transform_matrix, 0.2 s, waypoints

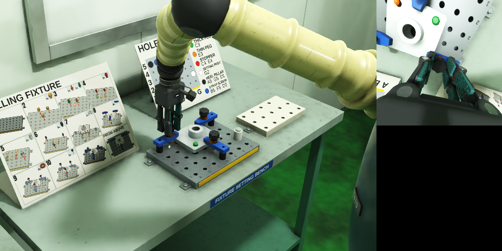R 642 -518 105, 1 -1 -100, 58 82 0, 29. Camera 488 776 913, 6 -85 -53, -100 -9 3
matrix: -0.816 0.577 0.009 0.642 0.577 0.816 -0.005 -0.518 -0.011 0.001 -1.000 0.105; gripper: 0.029

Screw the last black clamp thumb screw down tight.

matrix: -0.795 0.607 0.009 0.641 0.607 0.795 -0.005 -0.518 -0.010 0.001 -1.000 0.106; gripper: 0.000
